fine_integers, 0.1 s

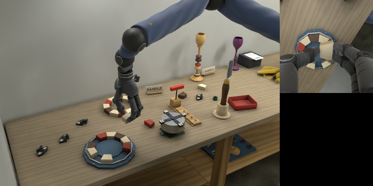R 837 159 998, -1 0 -100, -96 29 1, 29, tips 0 -26 176, 15 25 178, -15 25 178. Base. Camera 359 1131 1717, 34 -80 -49, -92 -39 0
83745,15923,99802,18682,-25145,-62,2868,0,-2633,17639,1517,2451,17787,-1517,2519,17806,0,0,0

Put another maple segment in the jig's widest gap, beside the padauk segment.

82883,20199,96682,19353,-24671,-19,1428,0,-1978,17440,1517,1882,17606,-1517,1955,17672,-3,-3,1
